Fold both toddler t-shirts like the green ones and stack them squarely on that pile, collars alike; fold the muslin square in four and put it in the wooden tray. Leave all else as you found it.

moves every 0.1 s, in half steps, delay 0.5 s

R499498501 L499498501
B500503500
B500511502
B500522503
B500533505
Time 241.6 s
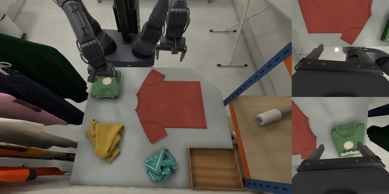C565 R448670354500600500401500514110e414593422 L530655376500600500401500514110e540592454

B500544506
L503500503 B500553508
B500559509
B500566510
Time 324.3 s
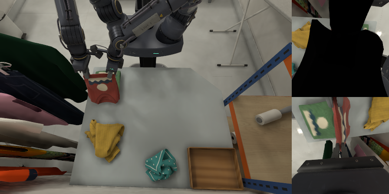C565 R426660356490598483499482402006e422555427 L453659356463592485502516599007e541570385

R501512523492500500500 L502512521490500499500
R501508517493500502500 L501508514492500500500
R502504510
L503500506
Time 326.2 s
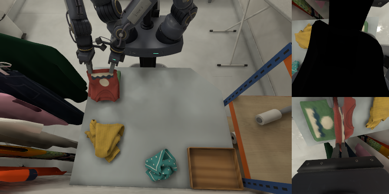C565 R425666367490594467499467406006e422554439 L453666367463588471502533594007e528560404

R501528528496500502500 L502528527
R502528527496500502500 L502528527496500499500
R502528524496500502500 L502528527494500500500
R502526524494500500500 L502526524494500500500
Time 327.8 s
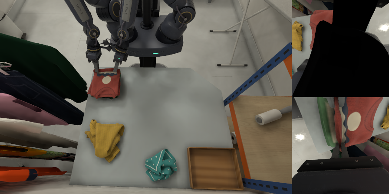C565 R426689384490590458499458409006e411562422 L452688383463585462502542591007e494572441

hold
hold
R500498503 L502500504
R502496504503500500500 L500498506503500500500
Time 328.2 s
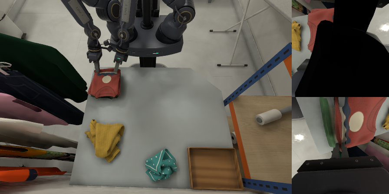C565 R426690384490590457499457410006e409564421 L453689384463584461502543590007e492573443

R502496507e500496511 L500498508506500500500
R502496507504500501500e499496513 L500496508506500500500
R499496510506500500500e506494511 L500496508506500500500
R500496508506500500504e512490508 L500496508506500500510
R500496506506500500500e513492504 L502496504507500501503
R502496504507500501512e513492504 L502496504507500501511
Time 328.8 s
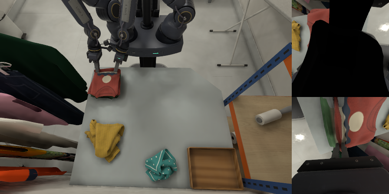C565 R425690385490590458499458409006e409563421 L452689385463585462502542591007e493572442

R503494503507500501500e514490502 L503496503506500500500
R502496504506500500508e514492502 L502496504506500500515
R502496504506500500500e516492501 L502496504507500501500
R502498504508500500504e517492499 L502498504507500501513
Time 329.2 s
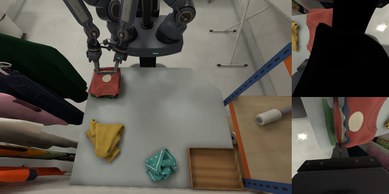C565 R425690386490592462499461408007e410562424 L452689386463586466502538593009e496570437

R502498507510500501500 L502500507510500501500
R502498510513500501500 L502500510511500500500
R501498514516500501500 L503498514514498499500
R501498517516500501500 L502500518517498499500
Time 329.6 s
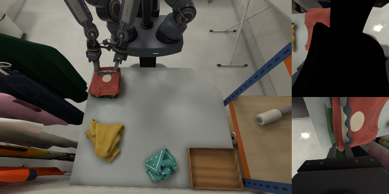C565 R425689387490593466499465406026e413560424 L452688386463588470502534594024e499568431

R502500521517500499500 L502500521518500501500
R502500521517498499500e521494492 L502500521518500501500
R501500523518498501500e515496492 L502500524520500499500
R502500524518500501500e504500496 L502498524518500501500
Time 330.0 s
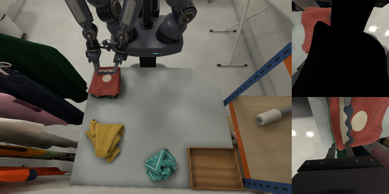C565 R425689388489596473499473404030e417558424 L452688388463590476502527596030e504566422

R502500524520500499500e497502497 L501498523518500501500
R504498523517500499500 L501500523517500499500
R504498520516500501500 L502498518516500501500
R503494517514500499500 L503494517513500501500
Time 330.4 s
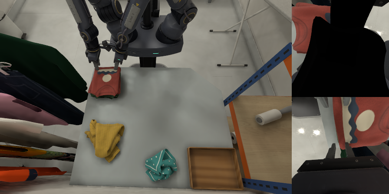C565 R425689392490598485499485401030e422557423 L452688392463592487501514599030e511566408

R503484514511500500500 L503484514511500500500
R502474513508500500500 L500474511511500500500
R502472510508498500500 L502472510
R502478507 L502478507506500500500
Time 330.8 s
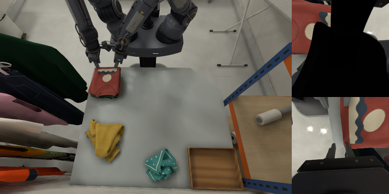C565 R425689396490599498499498400030e422557422 L452688396464593499501501600030e518569396

R502488504503500500500 L500488506
L501496501501500501500
hold
hold
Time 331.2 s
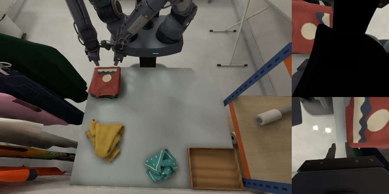C565 R425685399490599506500506400030e421556427 L452684398463593507501493600030e526571389

R501490501 L504492501
R503482500499500501500 L507484501500500500506
R503470497496500502500 L511474500
R504462493494500500503 L515466498500500500512
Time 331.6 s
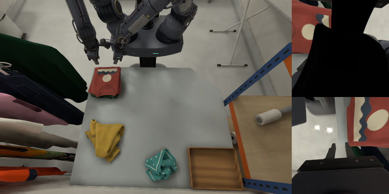C565 R425683399490599508500508400030e421555429 L452683399463593508501491600030e527571388

R504454487 L521458498
R506450481494502500505 L528454496500500500517
R509454476493502502500 L532456495
R507462471493502502506 L535462492500500500503
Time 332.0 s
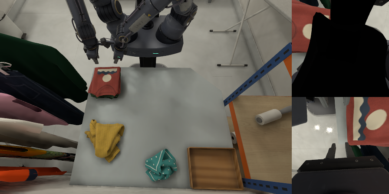C565 R425680399490599506500506400030e422554434 L454680399463593508501491600030e530570388

R507474466492500500500 L536468490
R508486461489500498507 L539474490499500501500
R510492452484500496500 L543476488
R511492442483502495500 L548478484499502501500
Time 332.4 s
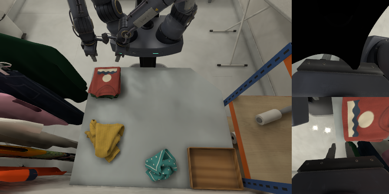C565 R426672395490599503499503400030e422553442 L458672398463593508501491600048e537567389

R513492430483502495500 L549478483499502501500
R515492422483500495500 L553480481496502502503
R515494416481500496500 L559480478
R515494416481500496503 L559482475499500501504
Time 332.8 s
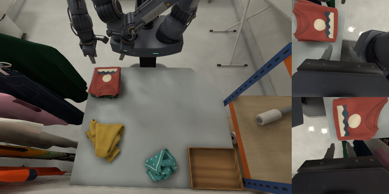C565 R427667388490599496498496400037e423553444 L465666395463592507501492600051e548564391

R514496412481500496500 L561482472499500501500
R515496410483502495500 L565484471497502503500e567502524
R514496415483502495500 L567484469e565504527
R513496419481500496500 L569486466e559502533
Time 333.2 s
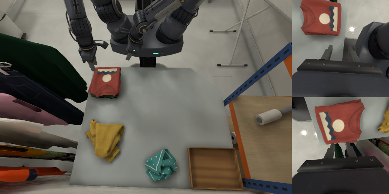C565 R430666372494599485498484401037e423554438 L476662391462592506502494600051e560562394

R513502422477500498500 L574486465497500500500e554502539
R513508425476500499500 L575488463496502502503e550502541
R511518426475500501500 L581490460
R509526426475500501500 L580492457499502501504
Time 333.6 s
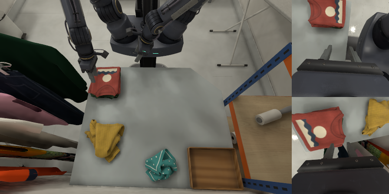C565 R433665354497596473496473404040e423555427 L489658385460592505503496600055e574562399

R510534425475500501500 L586492454499500501500
R511538429475500501500 L585494456497500503500
R509536440477500501500 L575496460
R507530449482500502500 L567496466497502500500
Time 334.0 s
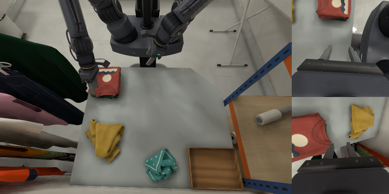C565 R435667337498591459496458409040e425558417 L504655377459591504504498600055e585562407

R501520463486500501500 L547498476
R502514472489500500500 L535498483
R499508486493500502500 L518500492
R500502497
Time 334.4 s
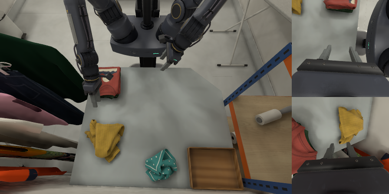C565 R437675321497582443496443418040e437561402 L521654367458591503504499600059e592563415

L499498501
hold
hold
hold
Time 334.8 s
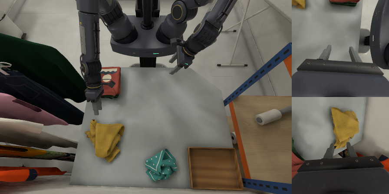C565 R438679314497577436496436423040e454567391 L531654362458591502505500600059e595564417

L499500501
R497500503 L496500502
hold
hold
hold
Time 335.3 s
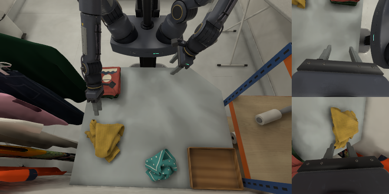C565 R438679314497577436497436423040e456568391 L531654362458591502505500600059e595564417

R500498500500496503500
R499498499499492507500
R497500494498486511500
R497500492499482516500
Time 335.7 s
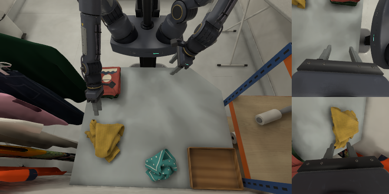C565 R438679314497577436497436423040e456568390 L531654362458591502505500600059e595564417

R495500490498476520500
R495500490498472523500
R495502490497470524500
R495502490497470524500
R495504490497472524500
